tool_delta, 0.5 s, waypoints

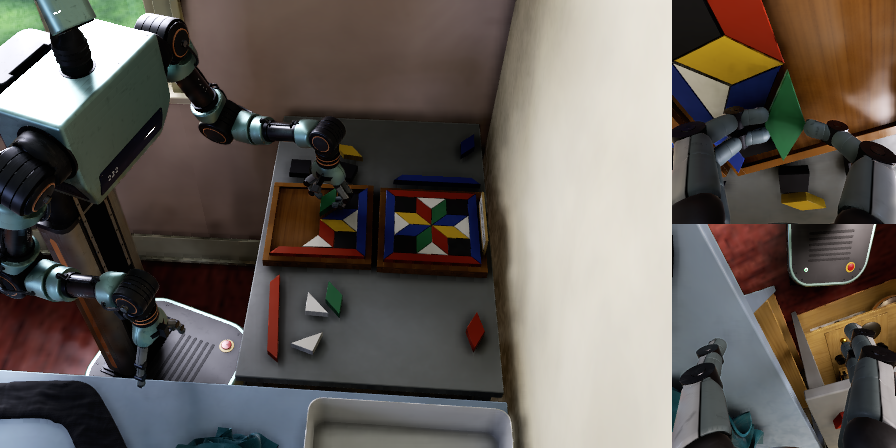R -406 1353 798, 0 100 0, 39 0 92, 126, tips 0 -75 146, 12 74 147, -12 74 147. L -32 1356 1258, 0 100 0, -89 0 45, 34, tips 0 28 130, 12 -23 131, -12 -22 131. Base. Camera 1402, -1 75 66, 100 1 0

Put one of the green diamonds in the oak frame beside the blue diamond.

R500500500500500500500 L500498511500500500485t500494498i500505499m500503499 B500500500
